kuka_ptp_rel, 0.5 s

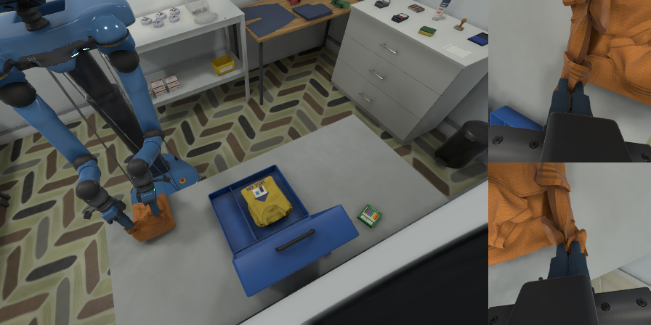R joints -16 24 97 2 -93 -77, 632 -44 929, 44 17 -88, 89 2 45, 5. L joints -14 22 100 1 -94 -76, 628 74 929, 46 -14 -88, -89 -3 -46, 7. Torso joints 644. Base. Camera 1143 329 1823, -53 18 -83, 43 90 -8

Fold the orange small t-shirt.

R: PTP_REL {A1 -2.42, A2 -9.70, A3 7.58, A4 -2.44, A5 5.16, A6 1.97}
R: GRIP(0.0)
L: PTP_REL {A1 -1.36, A2 -9.52, A3 6.99, A4 -0.75, A5 5.10, A6 0.12}
L: GRIP(6.6)
